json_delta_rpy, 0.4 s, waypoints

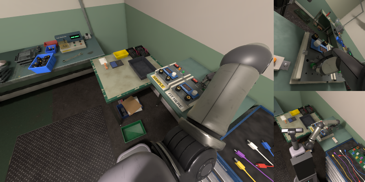R 242 -562 73, -2 3 -100, 47 88 2, 9, tips 12 29 105, 20 50 106, 5 50 105, -9 33 56. Base. Head -26 54. Camera 116 -35 505, 53 -25 -81, -44 -90 0

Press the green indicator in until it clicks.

{"arm": {"position": {"x": -0.5, "y": 1.1, "z": -8.8}, "rotation": {"roll": -1.4, "pitch": -1.0, "yaw": 0.1}, "grip": 0.00, "thumb": {"thumb_x": 0.0, "thumb_y": 7.7, "thumb_z": 0.1}, "index": {"index_x": 0.2, "index_y": -8.5, "index_z": -0.8}, "middle": {"middle_x": 0.0, "middle_y": -8.1, "middle_z": 0.2}, "ring": {"ring_x": 0.0, "ring_y": 0.0, "ring_z": 0.3}}}
